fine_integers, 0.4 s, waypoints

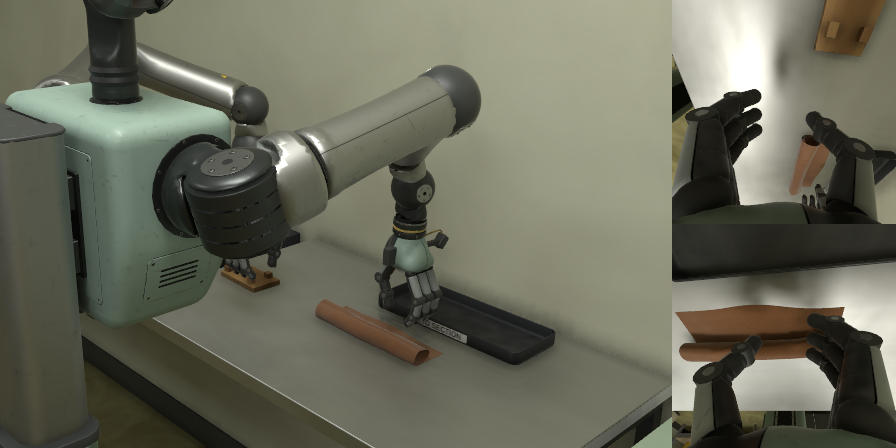R 580 -51 65, -1 4 -100, 0 -100 -4, 52, tips 0 -35 145, 23 34 146, 0 34 146, -23 34 146. L 468 230 96, 1 -4 -100, 100 1 0, 51, tips 0 35 145, 23 -34 146, 0 -34 146, -23 -34 147. Base. Camera -534 -1041 759, 65 68 -34, 73 -69 1
58022,-5116,6499,-31025,-30,183,5186,0,-3528,14470,2303,3400,14644,0,3428,14640,-2303,3370,14634,46778,22986,9553,21872,22094,-394,5085,0,3497,14463,2303,-3363,14624,0,-3357,14643,-2303,-3351,14653,0,0,0

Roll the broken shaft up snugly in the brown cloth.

54442,-2313,6777,-30518,-25,162,5214,0,-3584,14458,2303,3437,14618,0,3406,14714,-2303,3381,14640,46769,22980,9530,21879,22096,-379,5127,0,3541,14468,2303,-3398,14629,0,-3391,14648,-2303,-3384,14658,4,-9,-3
